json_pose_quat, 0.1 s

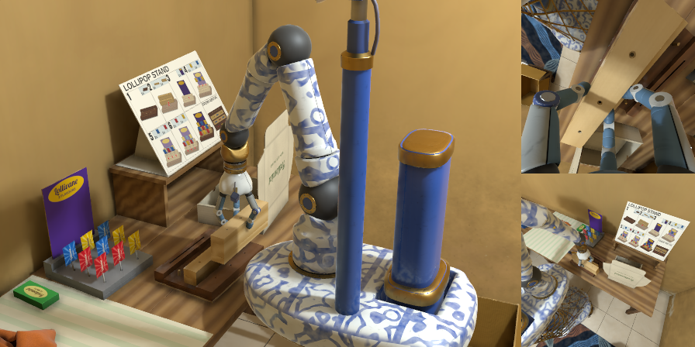R 368 -108 149, -1 0 -100, 100 -3 -1, 42, tips 0 -37 147, 22 14 145, -20 13 145. Base. Camera -425 1270 1038, 42 -80 -43, -89 -46 0
{"arm": {"position": [0.368, -0.108, 0.149], "rotation": [0.002, -0.719, -0.695, 0.002], "gripper": 0.042, "thumb": [0.000, -0.037, 0.147], "index": [0.022, 0.014, 0.145], "middle": [-0.020, 0.013, 0.145]}, "base": [0.000, 0.000, 0.000]}

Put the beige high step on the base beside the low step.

{"arm": {"position": [0.416, -0.080, 0.155], "rotation": [0.002, -0.722, -0.692, -0.002], "gripper": 0.027, "thumb": [0.000, -0.020, 0.142], "index": [0.023, 0.004, 0.144], "middle": [-0.019, 0.002, 0.143]}}
